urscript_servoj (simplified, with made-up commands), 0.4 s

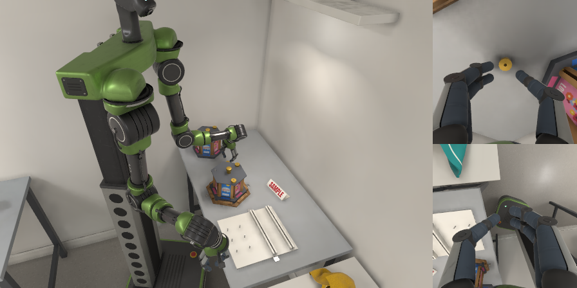R joints 38 -14 126 30 -95 125, 341 -368 1057, -10 -4 -99, -90 -42 11, 16, tips 0 -17 145, 12 16 146, -12 16 147. L joints 29 0 85 -35 -105 -63, 353 438 901, 0 0 -100, -86 51 0, 37, tips 0 27 145, 12 -27 147, -12 -26 146. Torso joints 822. Base. Camera 400 -908 2020, -7 80 -60, 100 10 1
right: servoj([0.6555, -0.2462, 2.2077, 0.5200, -1.6550, 2.1777])
right: rq_move(223)
right: set_thumb([0.000, -0.017, 0.145])
right: set_index([0.012, 0.016, 0.146])
right: set_middle([-0.012, 0.016, 0.147])
left: servoj([0.5005, 0.0063, 1.4861, -0.6088, -1.8404, -1.0955])
left: rq_move(180)
left: set_thumb([0.000, 0.027, 0.145])
left: set_index([0.012, -0.027, 0.147])
left: set_middle([-0.012, -0.026, 0.146])
set_torso([0.822])
set_base([0.000, 0.000, 0.0000])

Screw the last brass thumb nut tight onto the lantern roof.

right: rq_move(222)
left: servoj([0.4961, -0.0080, 1.4879, -0.6221, -1.8044, -1.1234])
left: set_thumb([0.000, 0.028, 0.145])
set_base([0.000, 0.000, -0.0001])
